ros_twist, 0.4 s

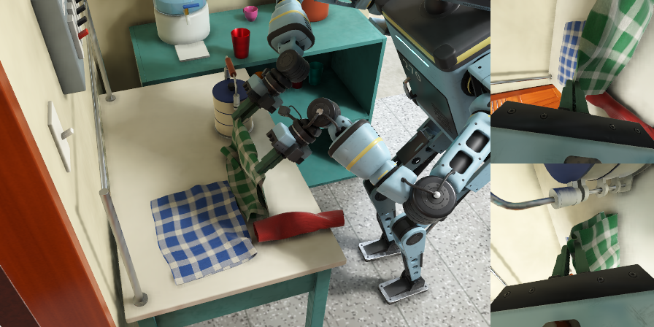R 646 -60 290, 77 0 -64, -64 0 -77, 12. L 649 159 290, 76 1 -64, -64 -1 -76, 2. Base. Camera 910 996 1145, -18 -70 -69, -96 28 -3

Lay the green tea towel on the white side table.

right_twist: {linear: {x: -0.064, y: 0.000, z: -0.059}, angular: {x: 0.00, y: 0.08, z: 0.00}}
right_gripper: {position: 0.009}
left_twist: {linear: {x: -0.063, y: 0.000, z: -0.059}, angular: {x: 0.00, y: 0.08, z: 0.00}}
left_gripper: {position: 0.004}
cmd_vel: {linear: {x: 0.000, y: 0.000}, angular: {z: 0.000}}
